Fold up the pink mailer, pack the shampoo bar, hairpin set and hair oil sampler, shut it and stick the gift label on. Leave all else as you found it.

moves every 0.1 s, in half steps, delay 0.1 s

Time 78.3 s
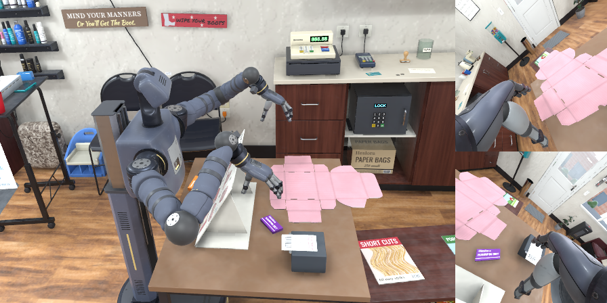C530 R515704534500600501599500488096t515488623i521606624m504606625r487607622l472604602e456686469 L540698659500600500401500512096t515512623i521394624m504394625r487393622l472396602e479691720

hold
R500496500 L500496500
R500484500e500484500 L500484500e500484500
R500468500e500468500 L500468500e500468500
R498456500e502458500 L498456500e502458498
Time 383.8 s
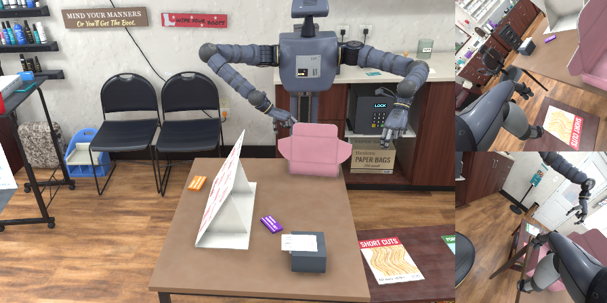C530 R555729690520598496596480480078t515500624i524593626m506593625r490541566l479538559e468641729 L649711618501600501559499581066t515494624i523412625m506412625r490460566l479461560e706669704

R520486478489504489500e498514498
R523482470485506487500e496520498
R525480463481508488500e494524499
R524478457479512486500e494528499
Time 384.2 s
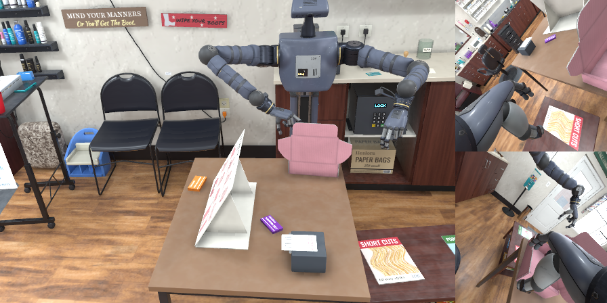C530 R560725684527595486593470479078t515501624i524593626m506593625r490541566l479538559e467645729 L649711618501600501559499581066t515494624i523412625m506412625r490460566l479461560e706668704

R519478452479516486500
R511478447477518490500
R502478443477522494500
R493484444480524500500e492536505
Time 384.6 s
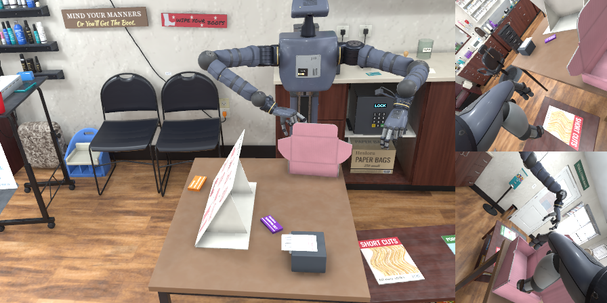C530 R564720672532589467587459473078t515501624i524593626m506593625r490541566l479538559e466651729 L649711618501600501559499581066t515494624i523412625m506412625r490460566l479461560e706669704

R483490445482526504500e493544507
R469500451487526509500e491546511
R460508460493526515500e489544513
R453518472500522520500e490544517
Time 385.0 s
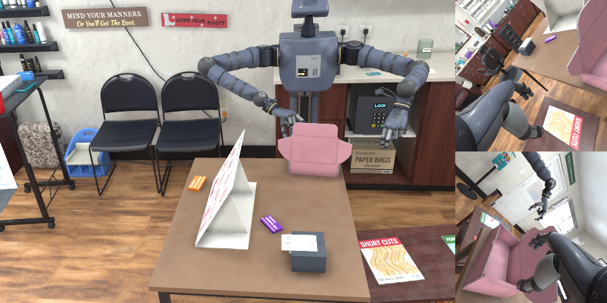C530 R558719660519586452583459461078t515501624i524593626m506593625r490541566l479538559e464660731 L649711618501600501559499581066t515494624i523412625m506412625r490460566l479461560e706669704

R448526487505516526500e490540519
R448532501511512529500e492540519
R447536515519506528500e492538521
R451538529525496526500e492536523
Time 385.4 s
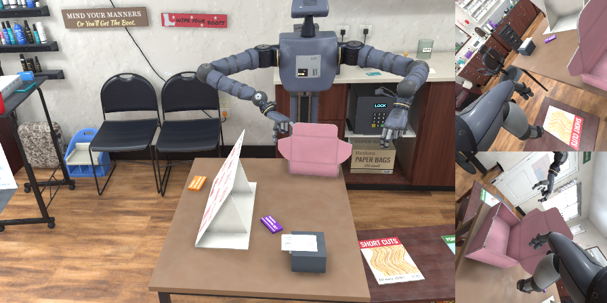C530 R546725659497590457584479449078t515501624i524593626m506593625r490541566l479538559e462669735 L649711618501600501559499581066t515494624i523412625m506412625r490460566l479461560e706669704

R458536540526488524500e490530525
R465530552528482521500e494528523
R472524559528476517500e494524523
R476518563527470511500e492520525
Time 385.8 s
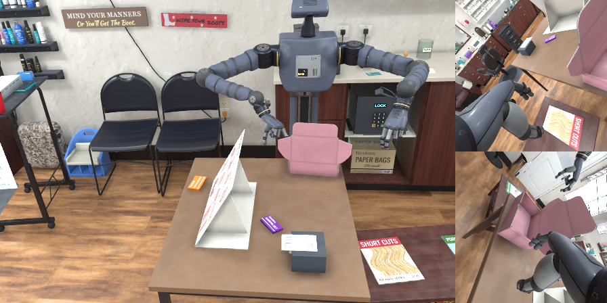C530 R536733669484596475590504457078t515501624i524593626m506593625r490541566l479538559e460675740 L649711618501600501559499581066t515494624i523412625m506412625r490460566l479461560e706669704

R482510564527466505500e492518525
R488502561524464500500e496516520
R492496559522464496500e496516520
R493492553517466492500e498514518
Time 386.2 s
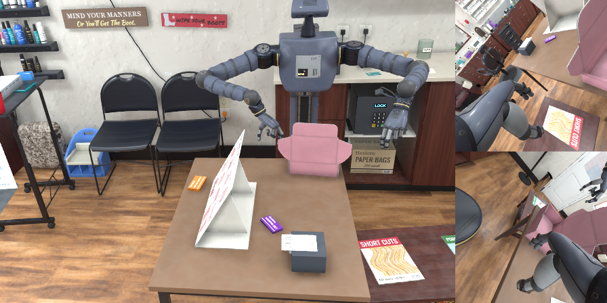C530 R533735684486599489598512483078t515501624i524593626m506593625r490541566l479538559e459679746 L649711618501600501559499581066t515494624i523412625m506412625r490460566l479461560e706669704

R497490547515470490500e498512516
R498488540513472491500e497508512
R497488534509476491500e497506512
R499490526505482491500e499506510
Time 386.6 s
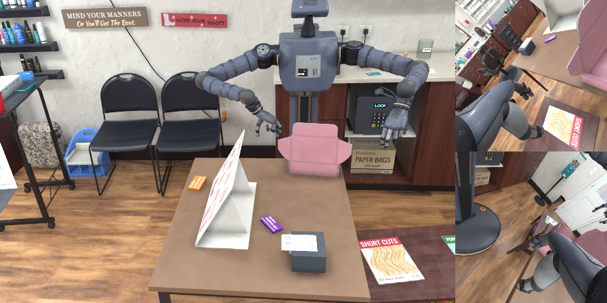C530 R532732694495600497600505507078t515501624i524593626m506593625r490541566l479538559e458681749 L649711618501600501559499581066t515494624i523412625m506412625r490460566l479461560e706669704

R500492520505486493500
R499494512504490496500
hold
hold
